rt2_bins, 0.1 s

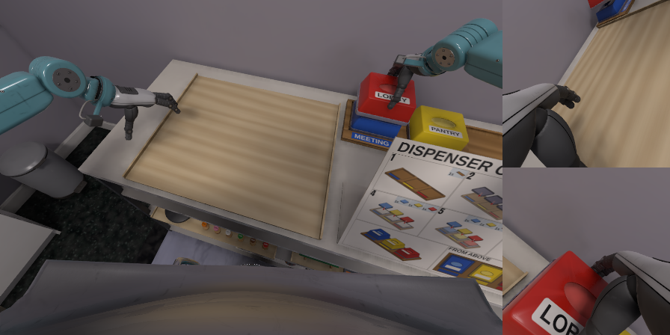R 650 -393 153, 4 4 -100, 96 -28 2, 96, tips 16 -23 117, 21 115 119, 4 115 121. L 515 294 123, 0 0 -100, -70 71 0, 96, tips 15 28 114, 21 -122 114, 4 -122 115. Base. Camera 122 3 566, 51 2 -86, 4 -100 0

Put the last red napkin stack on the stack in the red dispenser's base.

0 128 128 128 128 128 128 0 128 128 128 128 128 128 128 128 128 128 128 128 128 128 128 0 128 128 128 128 128 128 128 128 128 128 127 128
